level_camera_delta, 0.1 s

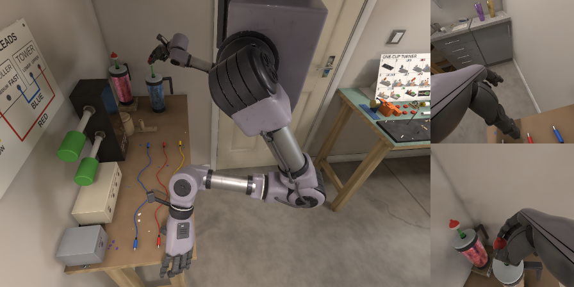R -314 505 1128, -74 67 -9, -12 -1 99, 24, tips 15 27 124, 22 65 125, 5 67 126, -12 43 56, -28 40 51. L -125 668 246, -38 92 4, -24 -14 96, 96, tips 15 12 123, 26 -105 124, 5 -106 125, -16 -106 122, -40 -102 103. Base. Camera 813, 2 70 72, 100 -3 0

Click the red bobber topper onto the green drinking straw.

R500506500500500500485t503524492i499489496m500487495r500500500l500499501 B500500500
